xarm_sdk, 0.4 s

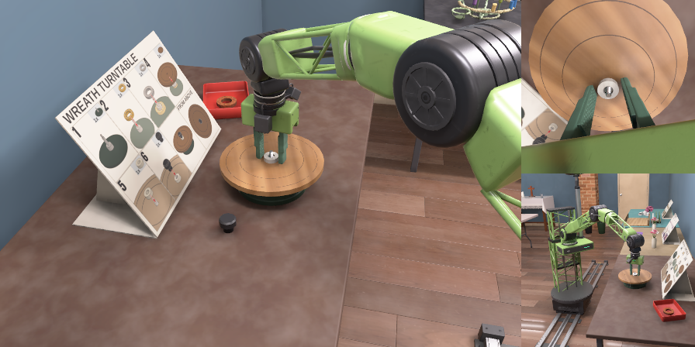R 1133 29 68, 0 0 -100, -80 -60 0, 42. Base. Camera 339 464 702, 71 -37 -60, -48 -88 -3
arm.set_servo_cartesian([1132.8, 29.1, 68.4, 179.8, -0.1, -53.4])
arm.set_gripper_position(342)
base.move(0.0, 0.0, 0.0)

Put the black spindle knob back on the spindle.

arm.set_servo_cartesian([1122.9, 46.5, 94.0, 179.7, 0.0, -49.6])
arm.set_gripper_position(408)
base.move(0.1, -0.1, 0.0)
